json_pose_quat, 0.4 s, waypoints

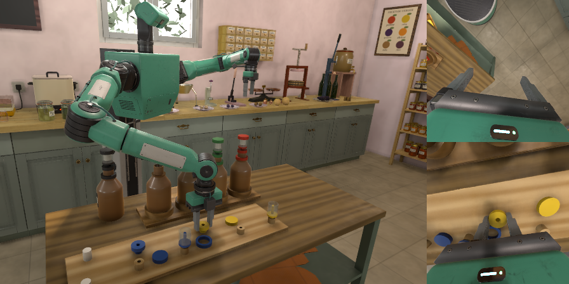R 588 -417 40, 0 0 -100, 56 83 0, 38. L 462 384 381, 0 0 -100, 0 100 0, 110. Base. Camera 929 -1141 578, -38 87 -30, 91 41 4
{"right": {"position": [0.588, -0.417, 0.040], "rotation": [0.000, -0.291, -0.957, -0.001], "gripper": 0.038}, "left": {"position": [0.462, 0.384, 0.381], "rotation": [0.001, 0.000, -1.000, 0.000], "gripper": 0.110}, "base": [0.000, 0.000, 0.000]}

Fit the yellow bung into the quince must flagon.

{"right": {"position": [0.559, -0.387, 0.147], "gripper": 0.000}, "left": {"rotation": [0.000, 0.000, -1.000, 0.000]}}
